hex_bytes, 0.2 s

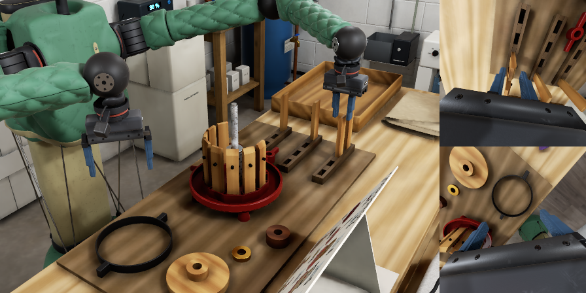R -229 533 874, 0 100 0, -98 0 -19, 110. L 330 600 1236, 1 100 1, -81 0 59, 30. Camera 1629, -2 49 87, 100 3 0

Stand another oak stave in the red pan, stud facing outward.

8008008008008008000008037FD8D4800800800BA1
